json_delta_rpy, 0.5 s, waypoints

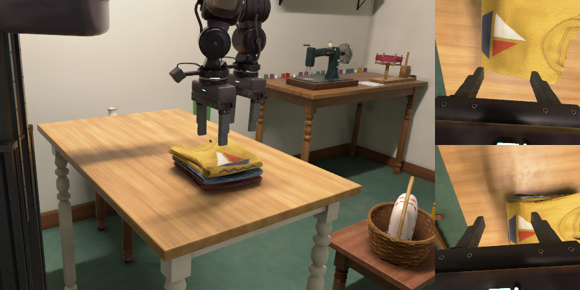R 371 -42 934, 3 1 -100, -45 90 0, 77. L 460 70 933, -3 -3 -100, -48 88 -1, 77. Base. Camera 250 -936 1211, 14 94 -32, 99 -13 5

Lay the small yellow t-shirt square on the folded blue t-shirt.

{"right": {"position": {"x": -9.0, "y": -23.8, "z": 16.9}, "rotation": {"roll": -0.3, "pitch": 0.3, "yaw": 4.5}, "grip": 0.87}, "left": {"position": {"x": -49.9, "y": 51.2, "z": 16.4}, "rotation": {"roll": 0.5, "pitch": 0.2, "yaw": 7.5}, "grip": 0.87}}
